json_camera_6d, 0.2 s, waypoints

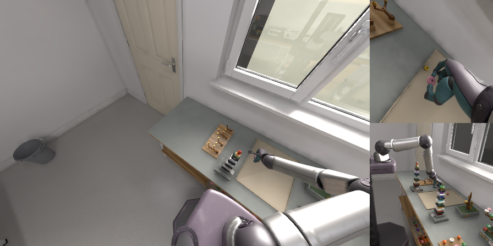R 517 253 903, 0 60 80, 52 -68 51, 12, tips 18 28 106, 18 65 108, 6 45 63, -10 43 56, -22 42 51. Base. Camera 932, 0 -60 -80
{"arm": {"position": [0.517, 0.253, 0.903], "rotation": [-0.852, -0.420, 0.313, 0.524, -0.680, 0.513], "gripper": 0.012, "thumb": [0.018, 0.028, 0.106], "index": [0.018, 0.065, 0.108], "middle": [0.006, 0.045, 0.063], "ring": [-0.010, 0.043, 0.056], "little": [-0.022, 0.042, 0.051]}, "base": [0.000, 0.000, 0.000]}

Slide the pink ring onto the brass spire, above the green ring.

{"arm": {"position": [0.537, 0.255, 0.845], "rotation": [-0.852, -0.420, 0.313, 0.523, -0.680, 0.514], "gripper": 0.000, "thumb": [0.017, 0.031, 0.105], "index": [0.018, 0.061, 0.106], "middle": [0.006, 0.045, 0.063], "ring": [-0.010, 0.043, 0.056], "little": [-0.021, 0.041, 0.051]}, "base": [0.000, 0.001, 0.000]}
